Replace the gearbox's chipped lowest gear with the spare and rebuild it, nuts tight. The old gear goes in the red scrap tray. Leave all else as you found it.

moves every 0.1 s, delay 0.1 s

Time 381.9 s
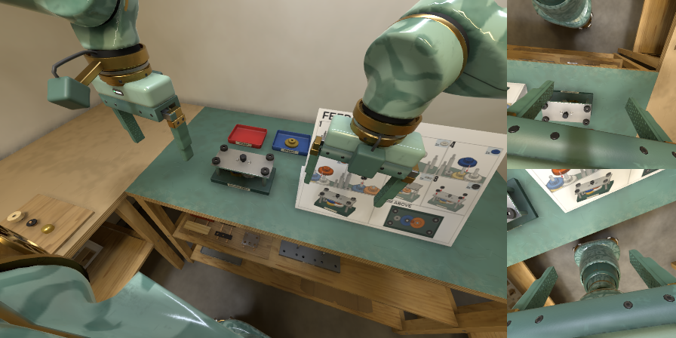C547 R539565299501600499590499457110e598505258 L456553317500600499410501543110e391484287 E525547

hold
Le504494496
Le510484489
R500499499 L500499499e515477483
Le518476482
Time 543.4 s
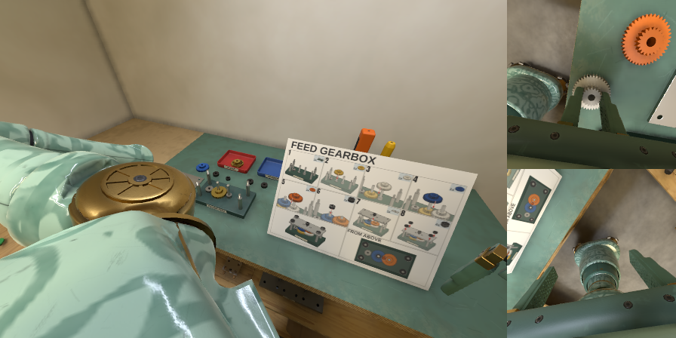C538 R572568258500600499546499411110e594508190 L420623352500600500539500592026e393524301 E562539

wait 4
L499500500
hold
hold
L500501500
hold
L500500500
L500496500e502494501
L500489500e503486501
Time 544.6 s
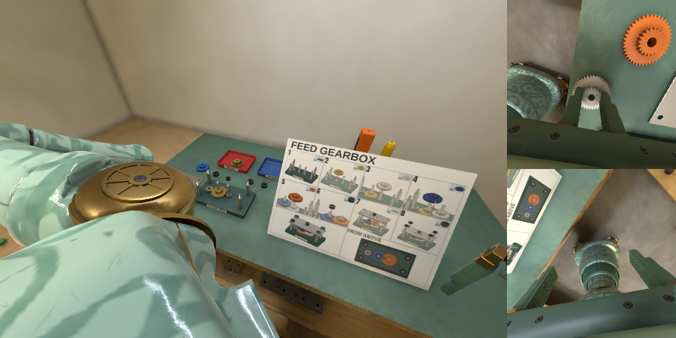C538 R572568258500600499546499411110e594508190 L420623352500600500539500592026e393524301 E562539

L501476500e507473501
L503465501e511462500
L509460502e512464497
L513459503e515463499
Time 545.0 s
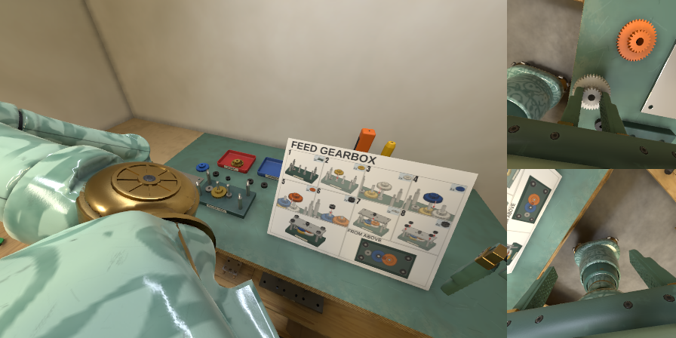C538 R572568258500600499546499411110e594508190 L420614352500600500539500592026e396513301 E562539

L512469503e517465504
L510483502e513478506
L509490502e509487504
L508491502e509488505
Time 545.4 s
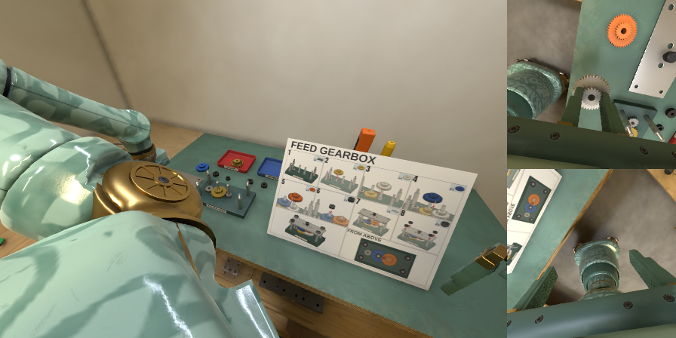C538 R572568258500600499546499411110e594508190 L426600353500600500539500592026e404498302 E562539

L507491502e513484507
L507492501e521476511
L508492501e526474514
L511493500499500498500e497502498
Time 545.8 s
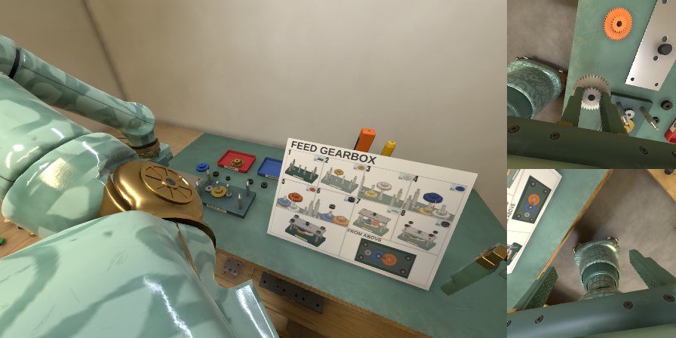C538 R572568258500600499546499411110e594508190 L429597354500600500539500592026e409492305 E562539

L510494501499500499500e461545479
L513489505501500501500e461551482
L527483510e489522504
L542482512e510497524
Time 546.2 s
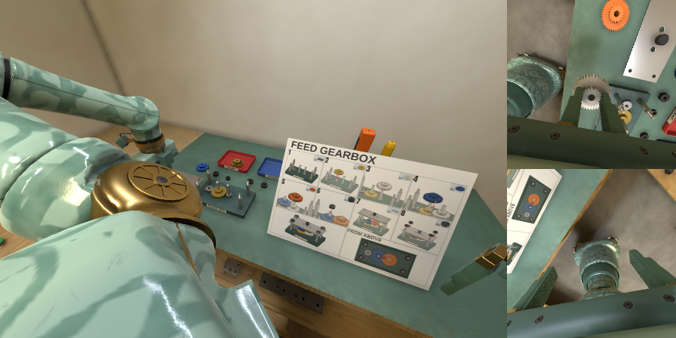C538 R572567258500600499546499411110e595508190 L434593355500600499539500592026e401503301 E562539

L550487512500500500500e517492533
L550494512e519496537
L549499512e520502539
L549506513
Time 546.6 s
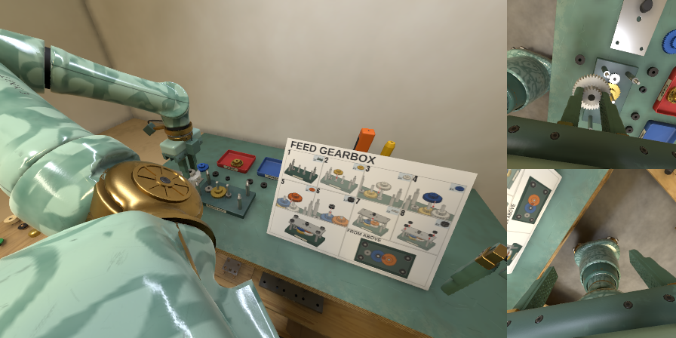C538 R572568258500600499546499411110e594508190 L454588360499600500539501592026e407501314 E562539

L548513512
L540521510
L527527506501500499500
L514523504
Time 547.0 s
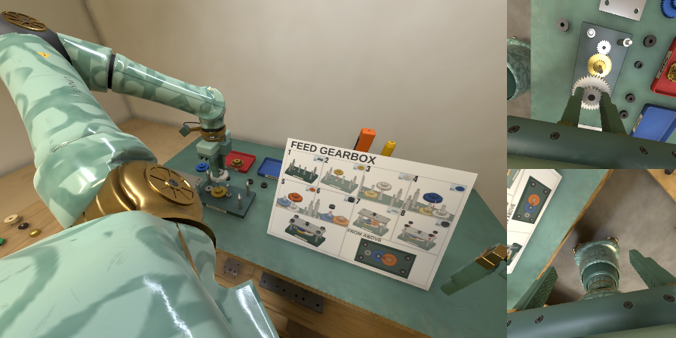C538 R572568258500600499546499411110e594508190 L475595365499600499539501592026e419508335 E562539

L504512501
hold
hold
hold
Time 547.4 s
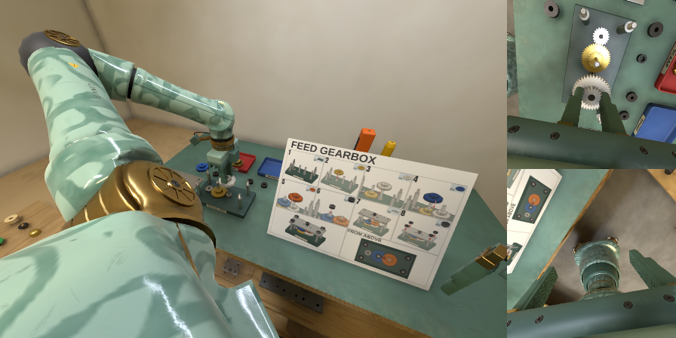C538 R572568258500600499546499411110e594508190 L477600365500600500539500592026e420510336 E562539

L500504500
L500509499
L500511499
L500510499
